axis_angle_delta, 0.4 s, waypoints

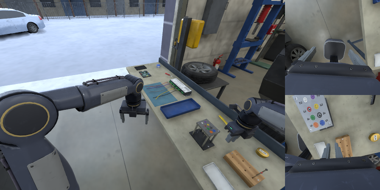R 408 -406 159, 0 1 -100, 24 -97 -1, 15. L 438 80 216, 0 0 -100, 0 -100 0, 110. Base. Camera 58 6 686, 78 7 -62, 9 -100 0

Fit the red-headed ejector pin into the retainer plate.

right position: -10.8 -8.4 -1.5; rotation: -0.59 0.81 0.03 0.2
left position: 0.0 0.0 0.0
base: 0.0 0.0 0.0
